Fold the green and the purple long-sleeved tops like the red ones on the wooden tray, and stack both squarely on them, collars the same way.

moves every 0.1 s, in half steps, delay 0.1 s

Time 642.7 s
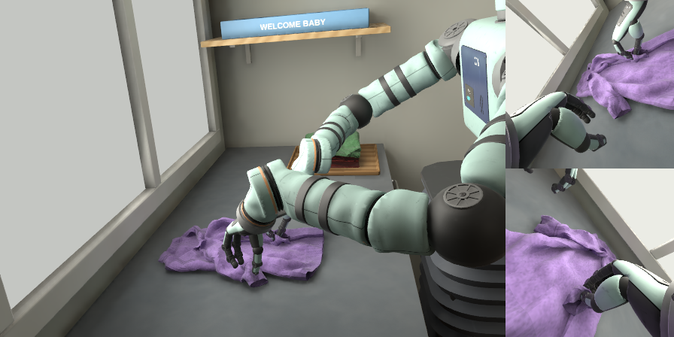C519 R503620484500600500400500495000t513536602i518547605m504545604e563567551 L488608434500600500569500427032t513483605i518438605m503438605e555559365

R503498499500502500500 L500514540
R503498497 L499518536
R503498497 L499520530
R503498497500502500500 L499522525
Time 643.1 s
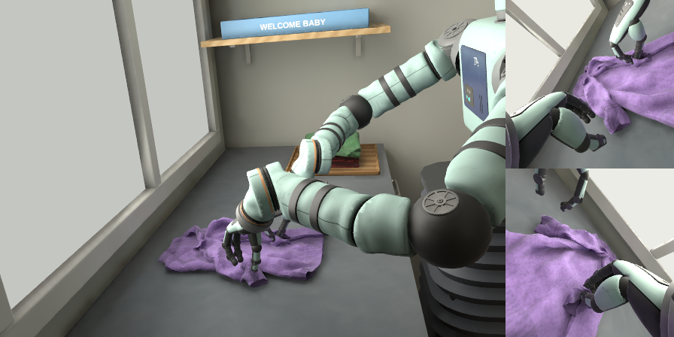C519 R503620484500600500400500495000t513536602i518547605m504545604e563567551 L487612442500600500569500427032t513483605i518438605m503438605e552563371

R503498497 L498522521
R503500497500502500500 L500526517
R503502497 L499530513
R503502499500502500500 L500532511
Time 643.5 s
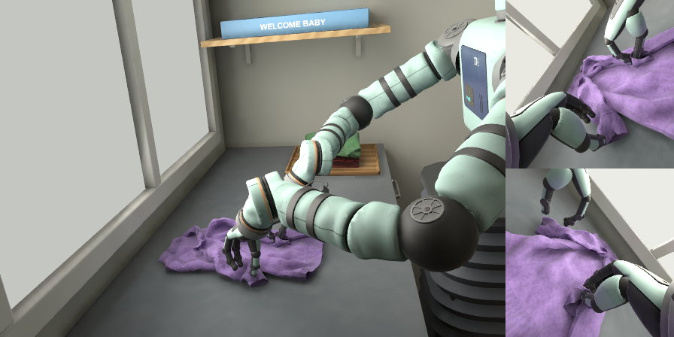C519 R503621483500600500400500497000t513536602i518547605m504545604e563568549 L486618447500600500569500427032t513483605i518438605m503438605e551567376

R503500499 L500526506
L500516504
R502498501 L501506503
hold
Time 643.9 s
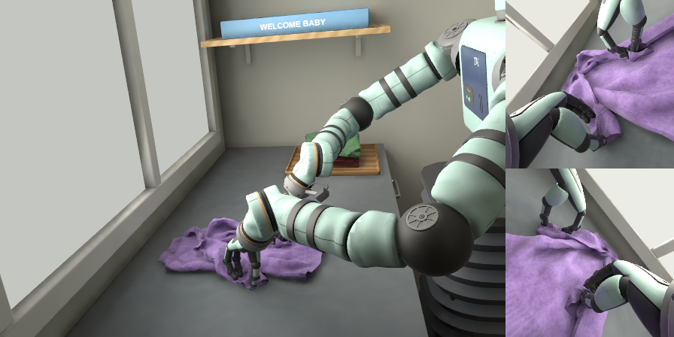C519 R504621482500600500400500498000t513536602i518547605m504545604e563568549 L486624448500600500569500427032t513483605i518439605m503439605e551570378

hold
Rt501513495 Lt500496500i500502500m500502500
Rt501506498i499493498m500501500 Lt500494500i500504500m500504500
Rt500493501i499504500m499508501 Li500504500m500504500
Rt499485502i499510500m499512501 Lt500494500i500505500m500504500
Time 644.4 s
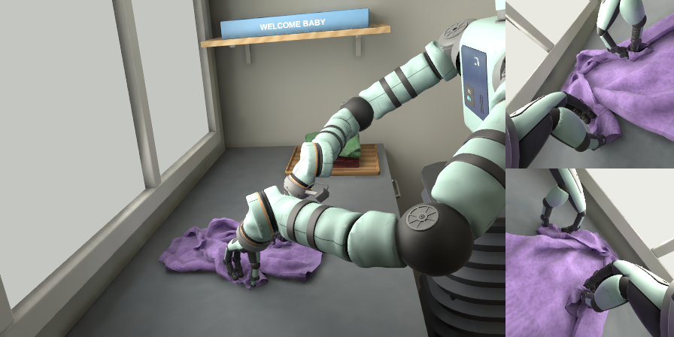C519 R504622482500600500400500498000t513536602i518547605m504546604e563568549 L486624448500600500569500427028t513481605i518441605m504441605e551570379

Rt499483502i500512500m500512501 Lt500494500i500505500m500505500
Li500505500
Rt500494501i500504501 Lt500494499i500505500m500505500
Ri500501500 Lt500494499i500506500m500505500
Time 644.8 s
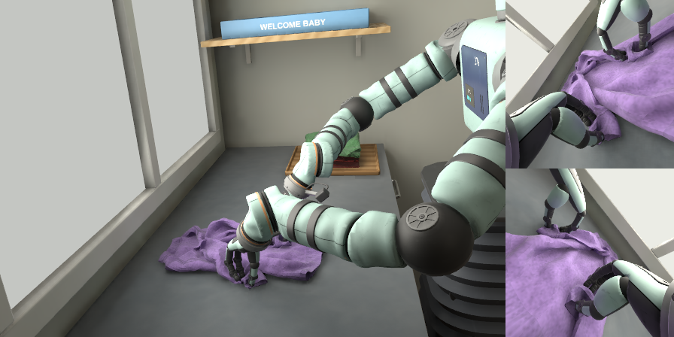C519 R504622482500600500400500498025t512520604i518559605m504558605e563568549 L486624448500600500569500427019t512476605i518445606m504446605e551570379

Lt500494500i500506500m500505500
Rt500501500 Li500507499m500505500
Lt500496500i500508499m500505500
Lt500494500i500508499m500505500
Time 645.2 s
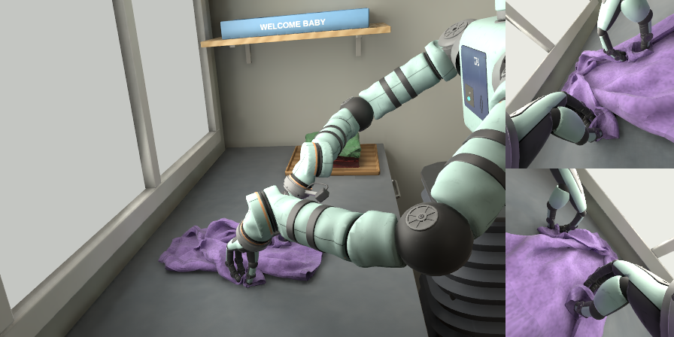C519 R504622482500600500400500498026t512520605i518559605m504559605e563568549 L485624449500600500569500427008t512471605i518450606m504451605e551570379

Lt500494500m500505500
Lt500493500i500506500m500505500
Li500506499m500506500
L503502499t500497498i500507498m500507499
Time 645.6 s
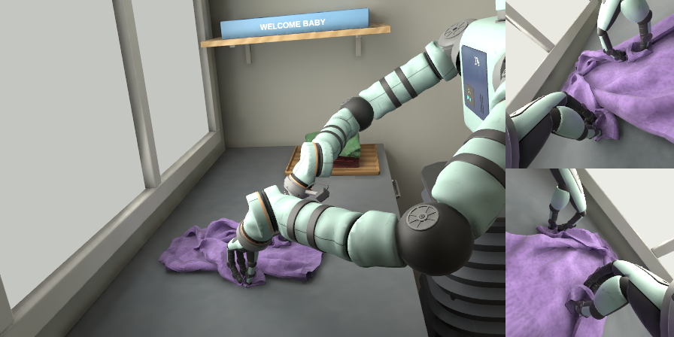C519 R504621482500600500400500498026t513520605i518559605m504559605e563568549 L486624448500600500569500427002t512469606i518454606m503455606e551570379

Lt501493498i499504499m500503499
Lt501484495i499508497m500505497
Lt502476492i498512495m501506496
Lt503471489i498516493m501508495
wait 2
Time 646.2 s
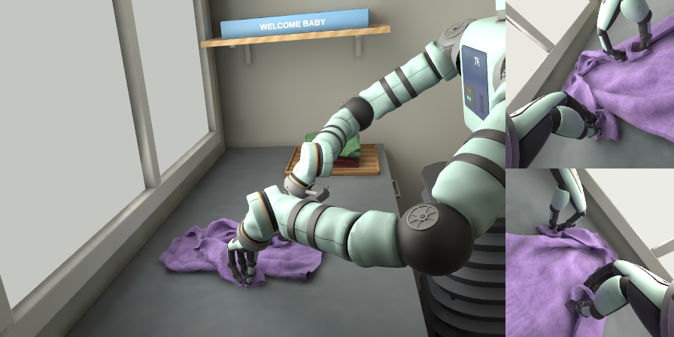C519 R504621482500600500400500498026t513520605i518559605m504559605e563568549 L486624448500600500569500427000t512468606i518455606m504456606e551570379

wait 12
R502490501 L504496501
R502482501 L504488501
R503476503 L506482502500498500500
R505472504 L507476505500496500500
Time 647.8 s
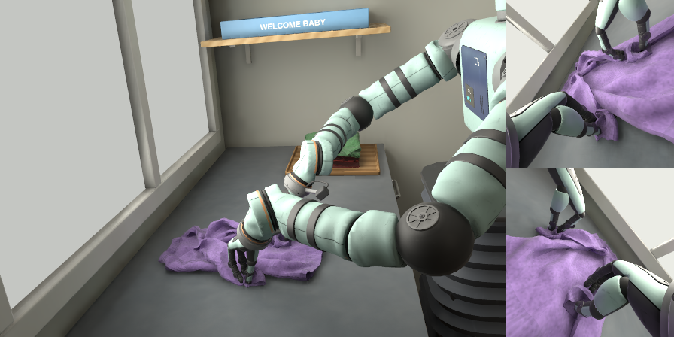C519 R504620482500600500400500498026t513520605i518559605m504559605e563568549 L486623448500600500569500427000t512467606i518455606m504456606e551570378

R503470503 L507472505
R503472503 L507474505500498500500
R504476501 L507478505500498500500
R504480501 L505482504500498500500
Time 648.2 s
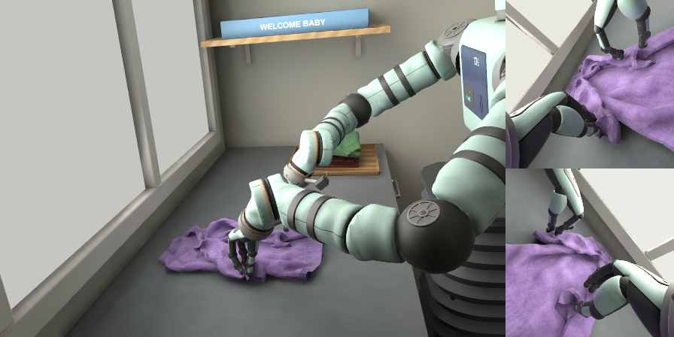C519 R504614483500600500400500498026t513520605i518559605m504559605e562566550 L487618449500600500570500429000t512467606i518455606m504456606e551568377

hold
R501494503 L502494501
hold
hold
